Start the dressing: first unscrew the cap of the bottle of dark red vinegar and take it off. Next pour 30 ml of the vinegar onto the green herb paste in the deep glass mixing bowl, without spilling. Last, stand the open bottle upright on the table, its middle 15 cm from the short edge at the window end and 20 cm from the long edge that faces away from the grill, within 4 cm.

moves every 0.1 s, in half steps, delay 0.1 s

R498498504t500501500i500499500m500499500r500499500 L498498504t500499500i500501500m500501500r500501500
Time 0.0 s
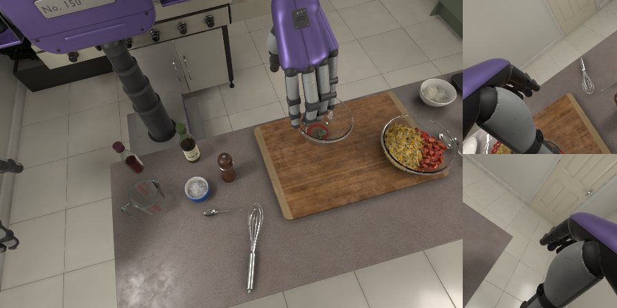C561 R353652302500600500525500403168t526482716i537682718m507683719r478684713l451681680e235626368 L527653377500600501475500597168t526519716i537317718m507317719r478316713l451319680e550651503

R504502509t500509501i500491501m500491500r500491500l500494504 L498498504499500503500t500491501i500509501m500509500r500509500l500506504
R509506521t500513501i500486501m500488500r500488500l500491505 L498500504497500507500t500487501i500514501m500512500r500512500l500509505
R519512540t500515501i500487500m500488500r500488500l500493503 L496502505494498513500t500485501i500514500m500512500r500512500
R530518560t500513500i500489500m500488500r500488500l501496502 L494504506492496520500t500487500i500512500m500512500r500512500l500504502
R537524571t500513500i500488500m500488500r500488500l501495502 L490508507490496525500t499487500i500512500m500512500r500512500l501509504
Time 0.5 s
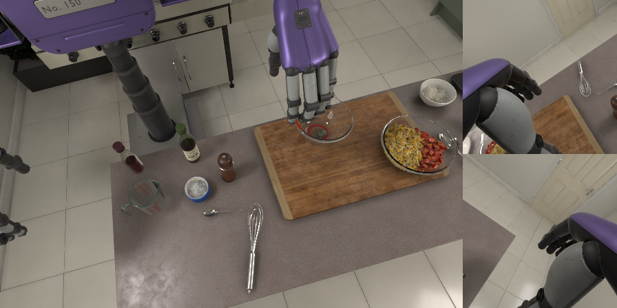C561 R355654307500600500525500403144t526498718i537666719m507670719r478670713l451672685e235627368 L525653377493600498474500597144t527503718i537334719m507330719r478330713l451328685e551652505

R541526576t500512500i500487500m500488500r500488500l500498501 L490510507488496529500t499487500i500513500m500512500r500512500l501511504
R541528576t500513500i500488500m500488500r500488500l500496502 L492512506488494529500t500487500i500512500m500512500r500512500l500511504
R539526577t500511500i500488500m500488500r500488500l500493503 L490512507489494531500t500489500i500512500m500512500r500512500l500512502
R541526576t500510500i500488500m500488500r500488500l500496502 L488510508489494531500t500490500i500512500m500512500r500512500l499510500
R541526576t500509500i500488500m500488500r500488500l500493503 L490510507488494529500t500490500i500512500m500512500r500512500l499508499
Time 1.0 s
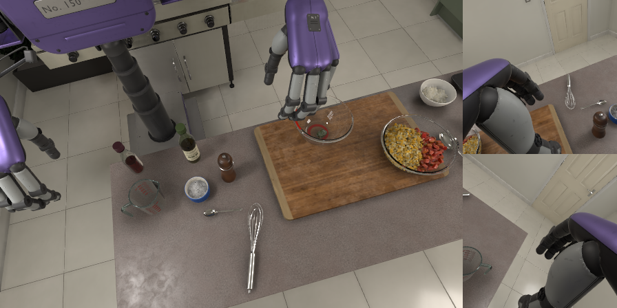C561 R366662327501600498525498403105t526517718i537646719m507650719r478650713l452664688e240629367 L521656377468594488470502595105t526483718i537354719m507350719r478350713l453349692e553657517

R542528578t500509500i500488500m500488500r500488500l500489503e538496496 L490512507488494529500t500490500i500505500m500512500r500512500l499509499
R540528579t500509500i500488500m500488500r500488500l501490503e538484499 L490512507488494529500t500498500i500505500m500505500r500505500l500505500
R539524577t500509500i500495500m500488500r500489500l500489501e538486499 L490514507490494528500t500498500m500505500r500504500l500504500
R540524579t500508500i500496500m500495500r500495500l500489500e537476502 L490514507491494530500t500502500i500501500m500501500
R537526571t500497500i500499500m500500499r500497500l500488499e534482501 L488514508489494531500t500494500i500502500m500502500
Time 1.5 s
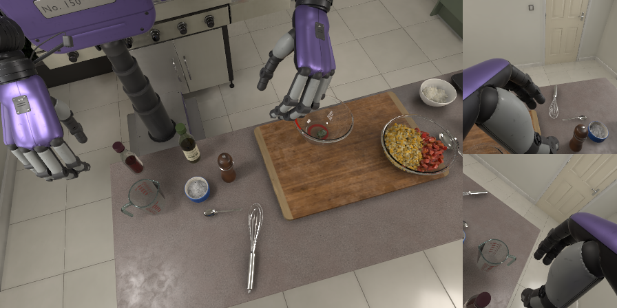C561 R377671347500600499525499403073t526531718i537630719m507630719r478631713l452649692e249625367 L516659377445581478466502594084t526474718i537365719m507364719r478363713l452360691e554658534

R533526565t500504499i500494499m500499499l500486499 L489516509488494529500t500497500i500501500
R526526554t500502500i500499500m500498500l500499500 L489514509490492528500t500495500i500503500m500502500
R521528543l500495500 L488514508491492530500t500501500i500499500m500501500
R519528536t500502500i500499500m500500501e519514497 L488516508491494530500t500501500i500499500
R518526534t500510498i500495499m500498499e513494501 L488518510492494527500t500501500m500499500
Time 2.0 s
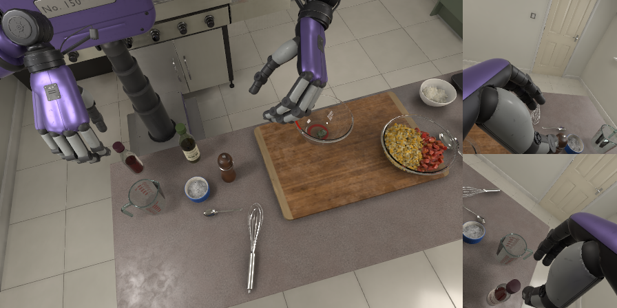C561 R385679362500600499525499403068t527534718i537628719m507629719r478630713l452636691e259622367 L511661376427561469462501592079t526471718i537366719m507365719r478364713l452360691e553652551

R513518527t500503500i500499500m500499500e507486503 L492514513493494522500
R506510520t500499500i500503500 L494510513495496515500
R502504513t500495501i500504501 L498504511498498508500
hold
hold
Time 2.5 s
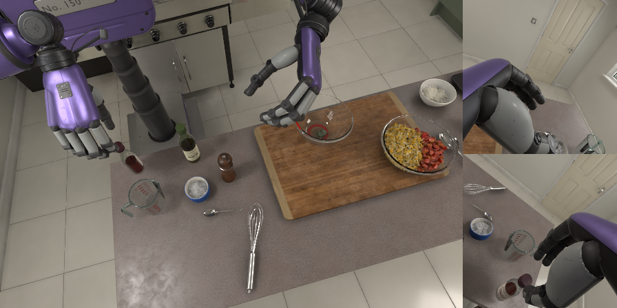C561 R387683367500600499525500403065t526536717i537628719m507628719r478630713l452633691e262618368 L509663376420547464459500591080t526471718i537365719m507365719r478364713l452360691e552644559

hold
hold
hold
hold
R501498504 L499498513
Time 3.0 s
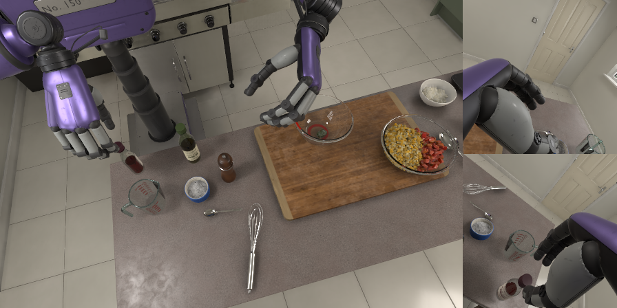C561 R388683367500600500525500403066t526536717i537628720m507628719r478630713l452633691e262619368 L509663376420547464459500591080t526471718i537365719m507365719r478364713l452360691e552643559

R499496506
R499496506
hold
hold
R499512503t500504500i500495500m500496500r500496500l500495500
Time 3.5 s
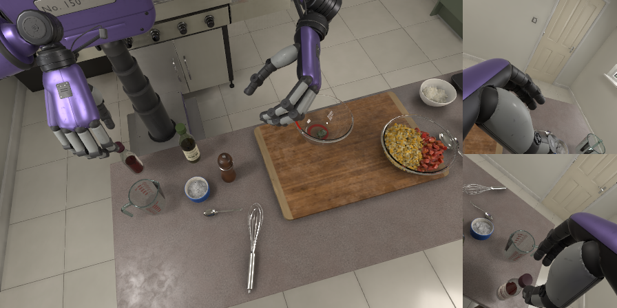C561 R388683367500600500525500403066t526536717i537628720m507628719r478630713l452633691e262618368 L509663377420547464459500591080t526471718i537365719m507365719r478364713l452360691e552642559

R499528503t500505500i500494500m500495500r500495500
R498542501i500494500m500495500r500495500l500495500
R498546501t500503500i500496500m500496500r500495500l500495500
R498542504t500503500
R498536504t500499500m500501500l500498500
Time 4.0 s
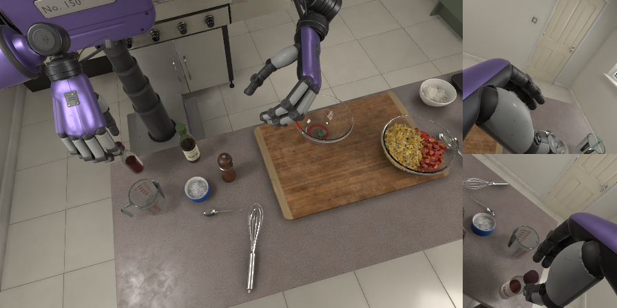C561 R388692367500600500525500403054t527541717i536621720m507621719r478622713l452626691e262623367 L509663377420548464459500591080t526471718i537365719m507365719r478364713l452360691e552642559

R499528503t500503500i500497500m500499500
R499518503t499502500i501500500
R499506503t500503500i500498500m500499500
Rt500501500i500501500
hold
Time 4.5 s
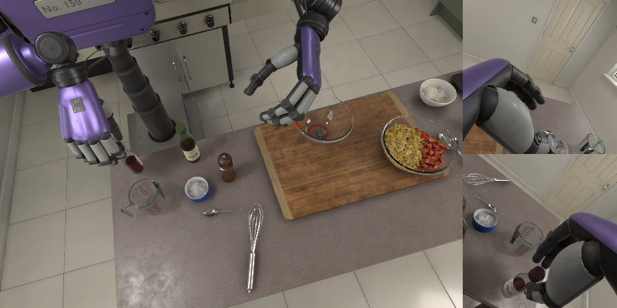C561 R387698367500600500525500403049t526544717i537619720m507620719r478621713l452625691e262627366 L509663377420547464459500591080t526471718i537365719m507365719r478364713l452360691e552643559

hold
Rt500503500i500495500m500496500r500496500l500496500
Rt500511500i500487500m500488500r500488500l500488500
Rt500511500i500487500r500488500l500488500
Rt500511500i500486499m500488500r500488500l500488500
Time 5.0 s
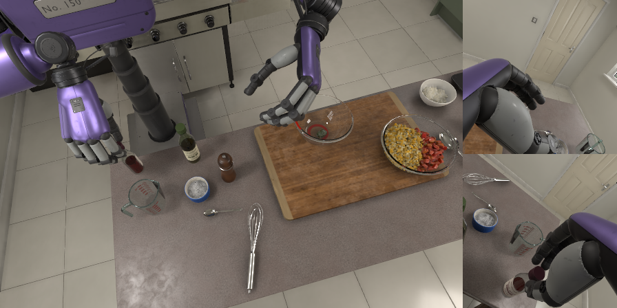C561 R387698367500600500525500403035t527551718i537611720m507613719r478613713l452616691e262627366 L509663377420547464459500591080t526471718i537365719m507365719r478364713l452360691e552643559

Rt500510500i500493499m500489500r500489500l500489500
Rt500501499i500498499m500501500r500494500l500494500
Rt501509497i499495498m500501499
Rt501517494i499490497m500499498
Rt501516495i499491497m500497498
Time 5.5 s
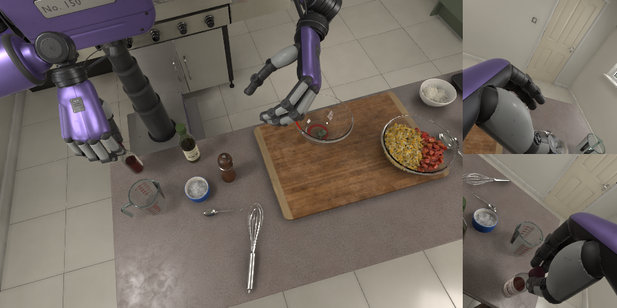C561 R387698367500600500525500403023t527556717i537605719m507607719r478602713l452605691e262627366 L509663377420547464459500591080t526471718i537365719m507365719r478364713l452360691e552643559

Rt502516495i500488496m500495498r500498500l500498500
hold
Ri499488497
hold
Rt501515496
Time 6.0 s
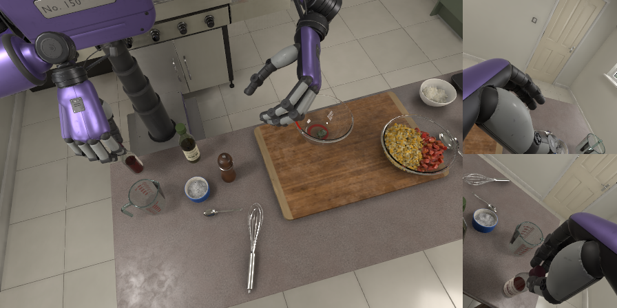C561 R387698367500600500525500403021t527558716i537604720m507606719r478600713l452603691e262627366 L509663377420547464459500591080t526471718i537365719m507365719r478364713l452360691e552643559

hold
R499490503
R499476503
R502452503t502516495
R505428504t502519495i499487496m500494498
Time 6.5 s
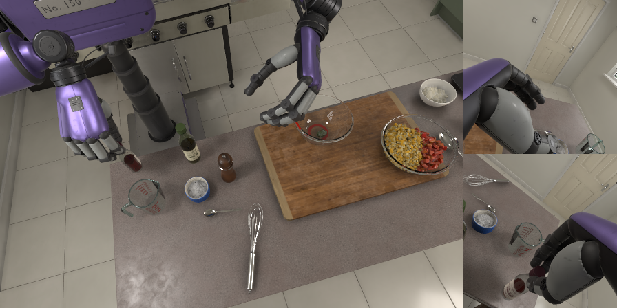C561 R387695367500600500525500403021t526558717i537604720m507606719r478600713l452603691e262626366 L509663377420547464459500591080t526471718i537365719m507365719r478364713l452360691e552643559

R508406504t502521494i499485495 L491498511498500501500
R511396505t502522494m501493498 L477498513
R513394506t502523493i499483494m501492497r500499500l500499500 L451496516498500504500
R515396505500502500500 L424492519497500507500
R519406504499508498500e527450518 L403490523496500508500
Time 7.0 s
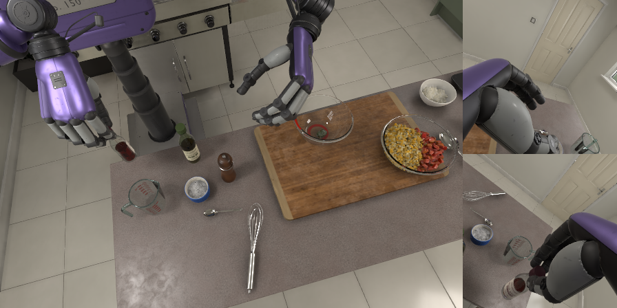C561 R390670367500600501525501403021t526558717i537604720m507606719r478599713l452603691e264613369 L501662378419545463459500591081t526471718i537365719m507365719r478364713l452360691e551641560

R527418504499514498500e535422532 L394488524496500508500
R533432507498522501500e547404546 L393488523496500508500
R542438506497530499500e561400556 L394488522496502508500
R545448506494534499500e570408562 L393490520495502511500
R543450503494532499500e573422564 L396488516495502511500
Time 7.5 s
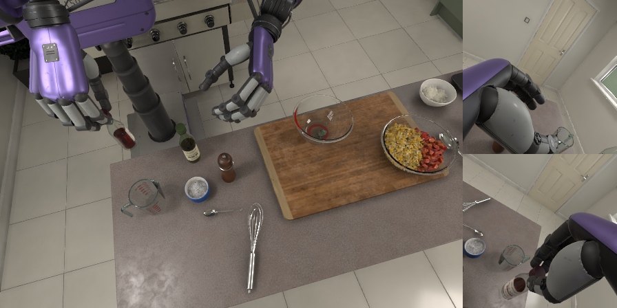C561 R399652367500600502504502400020t526558717i537604720m507606719r478599713l452602691e276588381 L472660381416538461458500591081t526471718i537365719m507365719r478364713l452360691e551638562

R538450504494532499500e573442560 L398492512496502508500
R538450504496530498500e573452560 L404494503497502507500e513622417
R538454504496528498500e575470551 L411496492496500505500
R534458504494526499500e572492536 L415504480e502630384
R531462503494524499500e571506528 L416508471e497612375
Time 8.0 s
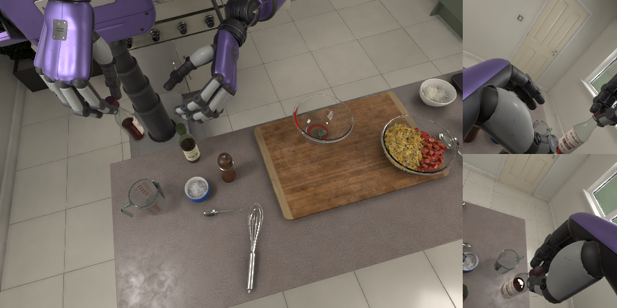C561 R410639368500600502474502403020t526558717i537604720m507606719r478599713l452602691e295569399 L446659381414532460458500591081t526471718i537365719m507365719r478364713l452360691e553655551

R526470502496520501500e562512521 L414508468e489602371
R519476504497514499500e549514513 L413510466e479606366
R511484505496508498500e529514505 L421510468e467610373
L433506475e463596390
R498498504 L450504483499500503500
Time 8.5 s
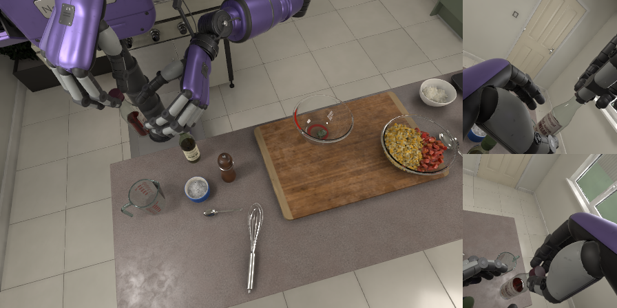C561 R416634368500600500459500409020t526558717i537604720m507606719r478599713l452602691e308568407 L424662372414532461458500591081t526471718i537365719m507364719r478364713l452360691e550679522

L469500489
L485500495
hold
hold
hold
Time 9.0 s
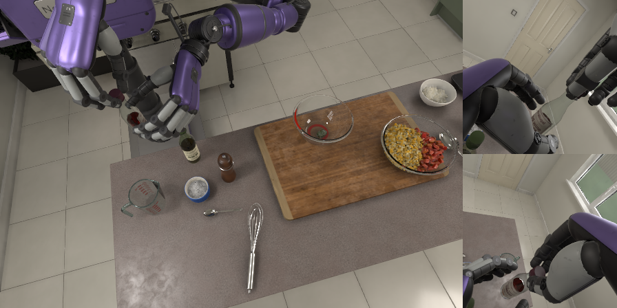C561 R416634368500600499460500408020t526558717i537604720m507606719r478599713l452602691e308568407 L418662370414531461458500591081t526471718i537365719m507365719r478364713l452360691e545688512

hold
hold
R499496506 L499498503
hold
hold
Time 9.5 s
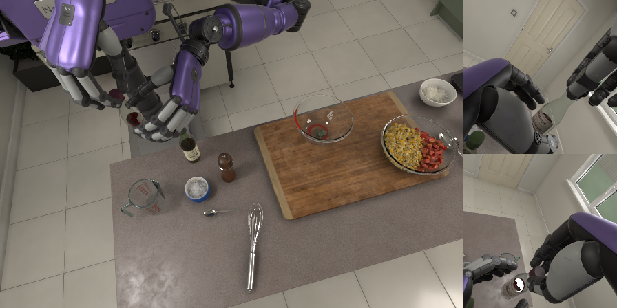C561 R416634368500600500460500408020t526558717i537604720m507606719r478599713l452602691e308568407 L418662369413531461458500591081t526471718i537365719m507365719r478364713l452360691e545688512

hold
L494496502t500495500i500505500m500505500r500505500l500505500
R498496504 L488494500
Lt500495500i500505500m500505500r500505500l500505500
Lt500496500i500505500m500505500r500505500l500505500
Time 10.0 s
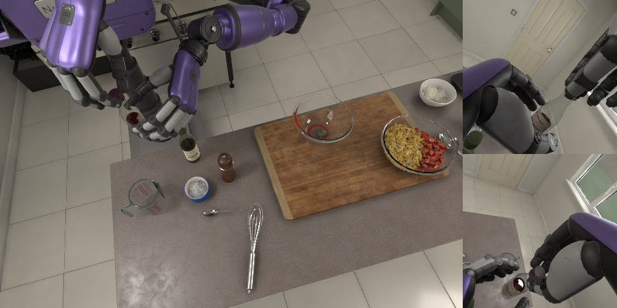C561 R416634368500600499460500408020t526558717i537604720m507606719r478599713l452602691e308568407 L417662369413531461458500591072t526467718i537370719m507369719r478368713l452365691e545689510

Lt500496500i500505500m500505500r500505500l500505500
Lt500496500i500505500m500505500r500505500l500505500
Lt500496500i500505500m500505500r500505500l500505500
Lt500496500i500505500m500505500r500505500l500505500
Lt500496500i500505500m500505500r500505500l500505500
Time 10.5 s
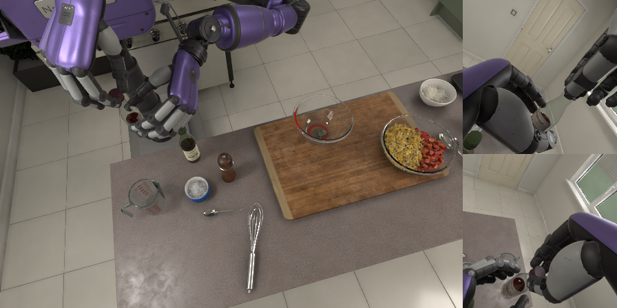C561 R416634368500600499460500408020t526558717i537604720m507606719r478599713l452602691e308568407 L417662369413531461458500591058t527461718i537378719m507377719r478376713l452373691e545689510

Lt500496500i500505500m500505500r500505500l500505500
Lt500495500i500505500m500505500r500505500l500505500
Rt503522493m501491496 Lt500495500i500505500m500505500r500505500l500505500
Lt500499500i500501500m499500500r500506500l500506500
Lt500490498i500504499m500502499
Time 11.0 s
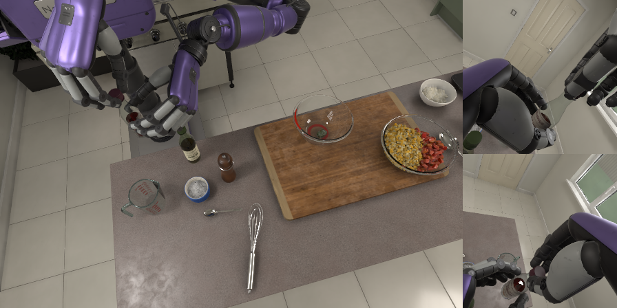C561 R416634368500600500460500408020t527558717i537604720m507606719r478599713l452602691e308568407 L417662369413531461458500591048t527457718i537384720m507383720r478384713l452381691e545689510

Lt501480495i500509497m500504498
Lt502474493i500513496m501507497
Lr500503499
Lt502475494i499515497m500509498l500502500
hold
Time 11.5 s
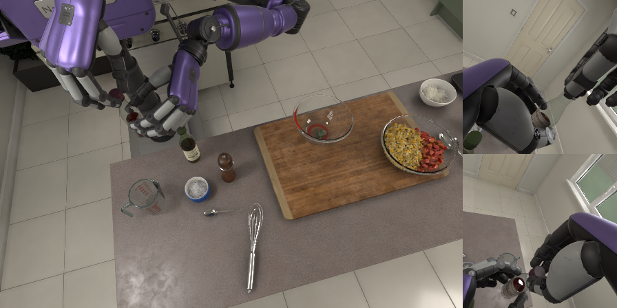C561 R416634368500600500460500408020t527558717i537604720m507606719r478599713l452602691e308568407 L417662369414531461458500591045t527454717i537384719m507383719r478388713l452384691e545689510

hold
L499496503
hold
hold
hold
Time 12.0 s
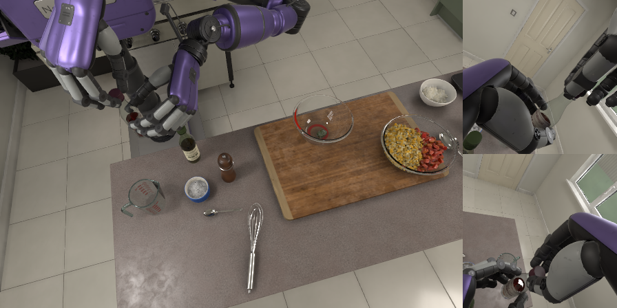C561 R416634368500600499460500408020t527558717i537604720m507606719r478599713l452602691e308568407 L417662369413531461458500591045t527455717i537384720m507383720r478388712l452386691e545689510

R499496506501478502500
R499496506501454502500
R495496503500434500500
R494496506501418497500t498522493i499482494m500493497
R493496507502410496500t494522493
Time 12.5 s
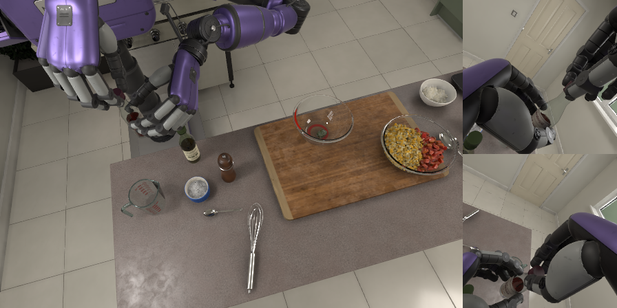C561 R416634368498600499498499400019t534558717i537605720m507603718r478599713l452602691e298568402 L417662369414531460458500591045t527455718i536385720m507384719r478389712l452386691e545689510

R494496506504410495500
R494496506504414495500t492522493m501495498 L498498501
R493498504504418495500
R495498503504422495500e440592434
R494496502505426497500t501522493i498485495m501491496
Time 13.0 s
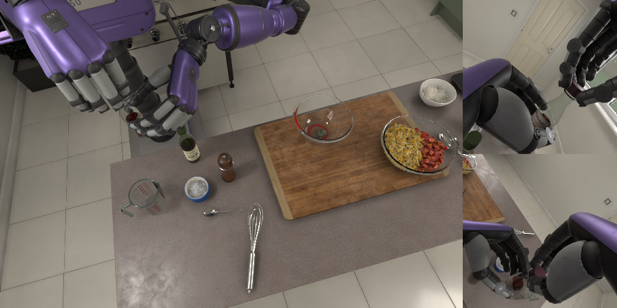C561 R415634369498600498572500431020t526558717i537602719m507606719r478599713l452602691e273580385 L417662369414531460458500591045t527455718i536385720m507384719r478389712l452386691e545689510

R494496502505432497500
R496498501505444497500
R497498502505458497500
R498496504505480497500
hold
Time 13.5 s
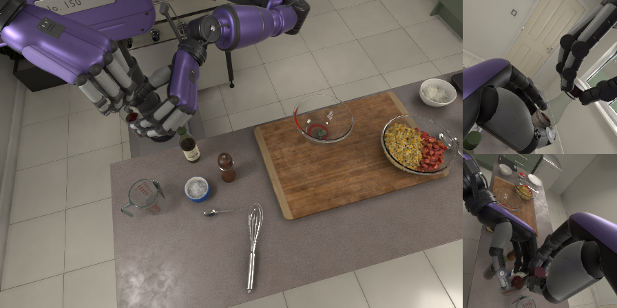C561 R414633369500600499598500478020t526558717i537602720m507606719r478599713l452602691e267597375 L417662369414531460458500591045t527455718i536385720m507384719r478389712l452386691e545689510

R498496504
hold
R498500501t501514496i499491497m500495498
Rt500502500i500498500m500499500
R498498504t500499500i500501500m500501500r500501500l500501500
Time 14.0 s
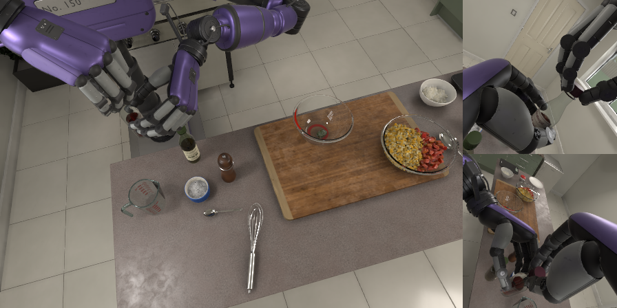C561 R414634369501600500597499478021t526557717i537603720m507606719r478599713l452602691e266599375 L417662369414531461458500591045t527455718i536385720m507384719r478389712l452386691e545689510

Rt500498500i500503500m500503500r500503500l500503500
Rt500497500i500504500m500504500r500505500l500505500 Lt500474494i500514496m501508497
Rt500494500i500508500m500506500r500509500l500509500
Rt500492500i500512499m500509500r500512500l501513500
Ri500511499m500506500r500513500l500514500
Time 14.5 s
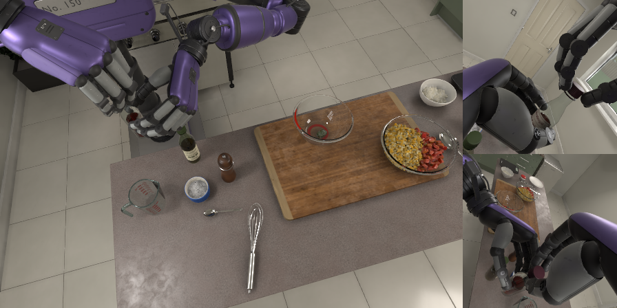C561 R414634369500600500597500478034t526551718i537610720m507612719r478607713l452610691e266599375 L417662369414531461458500591045t526455718i537385720m507384719r478389712l452386691e545689510

Ri500505500r500509500l500509500
hold
hold
hold
R501498504500508500500
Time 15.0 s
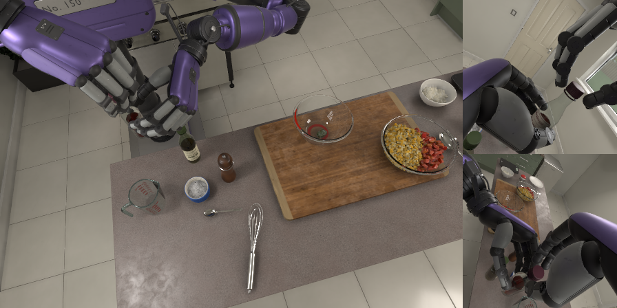C561 R414634369500600500597500478044t526547717i537617719m507617719r478618713l452621691e267599375 L417662369414531461458500591045t526455718i537385719m507384719r478389712l452386691e545689510

R501498504500526500500
R501498504498546501500
R500496507498562501500 Lt502474493r500501500
R502496506497568499500e528438535
R503496505496574501500
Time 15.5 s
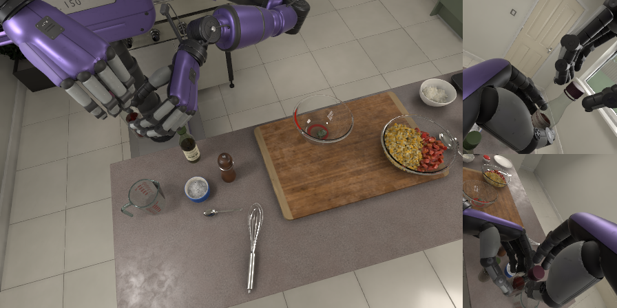C561 R415634369501600502581500442044t526547717i537617719m507617719r478618713l452621691e267590379 L417662369413531461459500591045t526455718i537385719m507384719r478389712l452386691e545689510

R502496503497578502500
R504498502498582504500
R504498502498584504500
R504498502497586507500
R502498503497588507500
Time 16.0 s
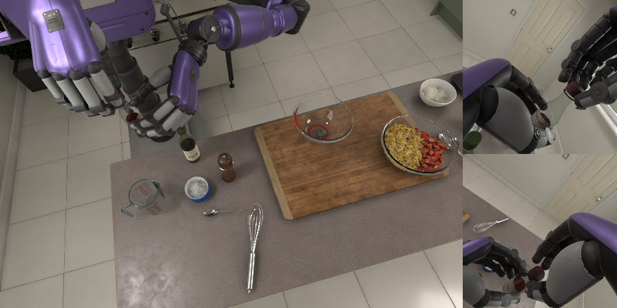C561 R415634368503600502516501401044t526547717i537617719m507617719r478618713l452621691e282571393 L417662369413531461459500591045t526455718i537385720m507383719r478388712l452386691e545689510

R502498503497576507500
R502498503497560507500
R499500503497536507500
R498500504496512505500 Lt503474494i499514496
hold
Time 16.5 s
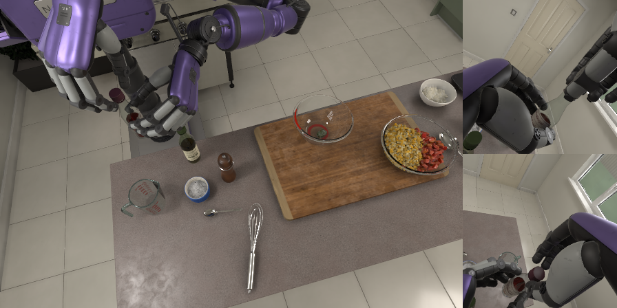C561 R416633368501600501460501409044t526547717i537617719m507617719r478618713l452621691e307568406 L417662369413531461458500591045t526455718i537385720m507383719r478388712l452386691e545689510

hold
Rt500502500i500499500r500499500l500499500
R503498505t500510500i500490500m500491500r500491500l500491500
R504498507t500512500i500488500m500488500r500488500l500488500
R503498508t500511500i500487500m500488500r500488500l500488500
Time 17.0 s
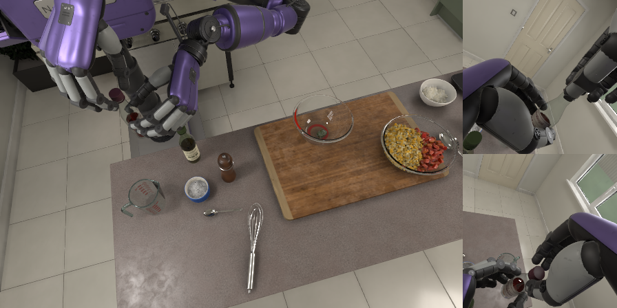C561 R416633368500600500460500408033t526552718i537612720m507612719r478613713l452616691e308568407 L417662369414531461458500591045t526455718i536385719m507384719r478389712l452386691e545689510

Rt500510500i500494500m500494500r500494500
Rt501503499i500498499m500499499r500495500l500495500
Rt502513495i499494497m500497497
Rt502521492i499489495m500494496
R499500503500498500500t502521493
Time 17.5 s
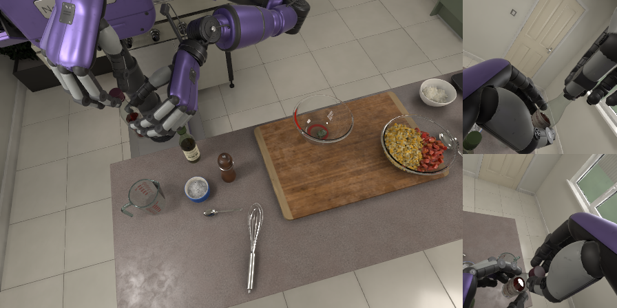C561 R416633368500600500461500408022t526558717i537605719m507607719r478602713l452605691e308568407 L417662369413531461458500591045t526455718i536385719m507384719r478389712l452386691e545689510

R499498503500480500500t501514496i500491498m501494499
R499498506500458500500t501515496i499490498
R496496505502434499500t501517495i499488497m501493498
R494498506501418497500t501520494i499487496m500492497e397526431
R494498506502412496500t501522493
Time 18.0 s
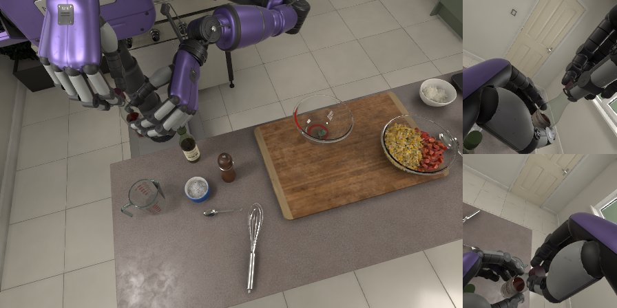C561 R416633368498600499498499400021t527559717i537605720m507607720r478601713l452605691e299568402 L417662369413531460458500591045t527455718i536385719m507384719r478389712l452386691e545689510

R494498506504412495500t501523493i499486496m501491497r500498500l500498500
R493498504504414495500
R493498504504418495500
R495498503504424495500
R495498503507428496500
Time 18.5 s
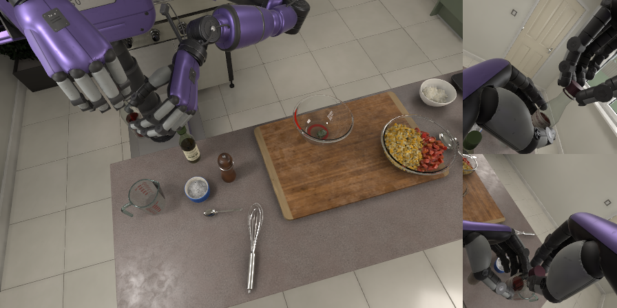C561 R415633369498600497573500431021t527559717i537605720m507607720r478599713l452603691e273579386 L417662369414531460458500591045t527455718i536385719m507384719r478389712l452386691e545689510

R496500501507434496500
R496500501505442497500
R497500502505458497500
R498498504503480498500
hold
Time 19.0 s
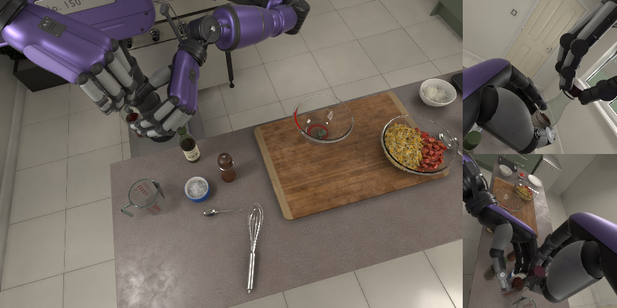C561 R415633369500600499598500478021t527559717i537605720m507607720r478599713l452603691e268597375 L417662369414531460458500591045t527455718i536385719m507384719r478389712l452386691e545689510

hold
Rt501520494i499487496
Rt500512497i499492498m500495498
Rt500502500i500499500m500499500
R499498503t500499500i500501500m500501500r500501500l500501500
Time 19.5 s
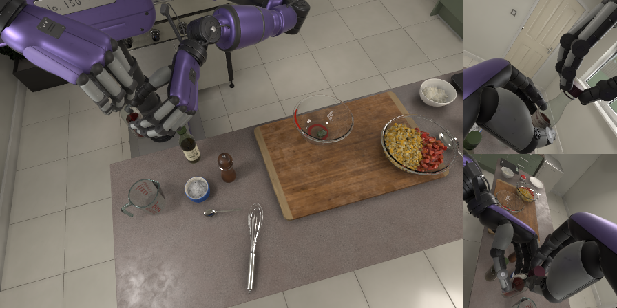C561 R415633369500600500598500478021t526558717i537605720m507607720r478599713l452603691e267598375 L417662369413531461458500591045t527455718i536385719m507384719r478389712l452386691e545689510

Rt500498500i500503500m500503500r500503500l500503500
Rt500498500i500504500m500504500r500505500l500505500
Rt500495500i500508500m500506500r500509500l500509500
Rt500489500i500510500m500508500r500513500l501513500
Rt500491500r500513500l500513500
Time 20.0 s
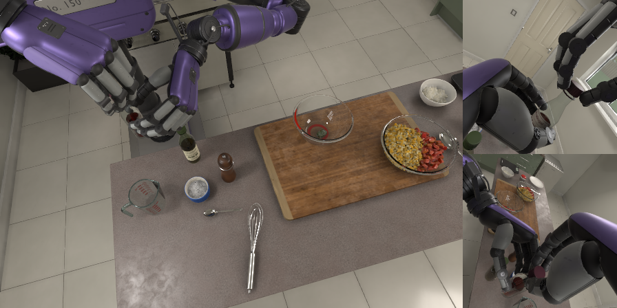C561 R415633369500600500598500478033t526553718i537612720m507613720r478607713l452611691e267598375 L417662369413531461458500591045t527455718i536385719m507384719r478389712l452386691e545689510

Rt500496500
Ri500500499m500501499
hold
hold
R498498504500508500500
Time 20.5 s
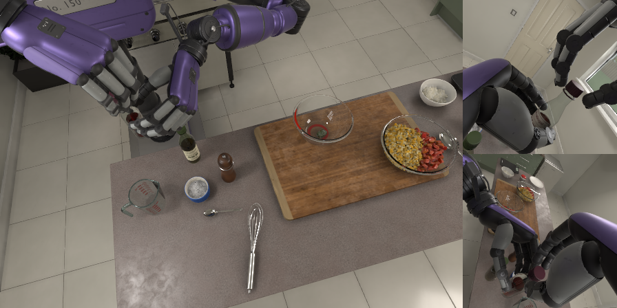C561 R415633369500600500598500478044t526546718i537617719m507617719r478618713l452621691e267598375 L417662369413531461458500591045t527455718i536385719m507384719r478389712l452386691e545689510

R501498504500528500500e504486507
R501498504500546500500
R502496506500560500500
R502496506497568499500
R503496505497574502500
